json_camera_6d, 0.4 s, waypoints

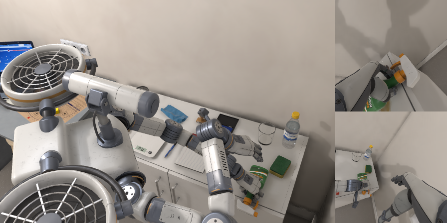R 232 155 1069, 10 71 70, 95 -27 14, 96, tips 15 -12 123, 21 106 124, 4 106 125, -13 107 122, -28 104 102. L 357 361 1417, 18 57 80, -86 -30 40, 23, tips 15 -31 123, 24 -66 125, 7 -70 125, -9 -40 58, -21 -40 53. Camera 1303, -10 -71 -70
{"right": {"position": [0.232, 0.155, 1.069], "rotation": [-0.286, -0.654, 0.700, 0.953, -0.269, 0.138], "gripper": 0.096, "thumb": [0.015, -0.012, 0.123], "index": [0.021, 0.106, 0.124], "middle": [0.004, 0.106, 0.125], "ring": [-0.013, 0.107, 0.122], "little": [-0.028, 0.104, 0.102]}, "left": {"position": [0.357, 0.361, 1.417], "rotation": [-0.473, 0.762, -0.442, -0.863, -0.301, 0.405], "gripper": 0.023, "thumb": [0.015, -0.031, 0.123], "index": [0.024, -0.066, 0.125], "middle": [0.007, -0.070, 0.125], "ring": [-0.009, -0.040, 0.058], "little": [-0.021, -0.040, 0.053]}}

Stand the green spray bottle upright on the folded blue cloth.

{"right": {"position": [0.232, 0.155, 1.069], "rotation": [-0.286, -0.655, 0.700, 0.953, -0.270, 0.137], "gripper": 0.096, "thumb": [0.015, -0.012, 0.123], "index": [0.021, 0.106, 0.124], "middle": [0.004, 0.106, 0.125], "ring": [-0.013, 0.107, 0.122], "little": [-0.028, 0.104, 0.102]}, "left": {"position": [0.356, 0.354, 1.412], "rotation": [-0.486, 0.719, -0.497, -0.863, -0.303, 0.405], "gripper": 0.008, "thumb": [0.018, -0.060, 0.111], "index": [0.022, -0.052, 0.120], "middle": [0.006, -0.054, 0.119], "ring": [-0.010, -0.042, 0.057], "little": [-0.021, -0.041, 0.051]}}
